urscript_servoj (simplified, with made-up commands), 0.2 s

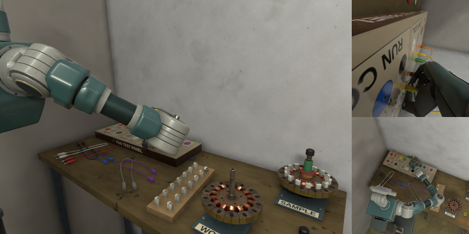R joints 43 44 -66 95 34 -18 -42, 636 -78 50, 84 -4 -54, 6 100 3, 11, tips 17 29 107, 17 65 108, 6 44 75, -10 40 66, -21 39 60. Torso joints 758. Base. Camera -244 -690 439, 84 47 -28, 48 -88 -3
servoj([0.7538, 0.7689, -1.1605, 1.6526, 0.5951, -0.3099, -0.7415])
rq_move(227)
set_thumb([0.017, 0.029, 0.107])
set_index([0.017, 0.065, 0.108])
set_middle([0.006, 0.044, 0.075])
set_ring([-0.010, 0.040, 0.066])
set_little([-0.021, 0.039, 0.060])
set_torso([0.758])
set_base([0.000, 0.000, 0.0000])

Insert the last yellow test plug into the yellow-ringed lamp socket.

servoj([0.7190, 0.7947, -1.1244, 1.7262, 0.5653, -0.3534, -0.7140])
set_thumb([0.017, 0.028, 0.106])
set_ring([-0.010, 0.040, 0.065])
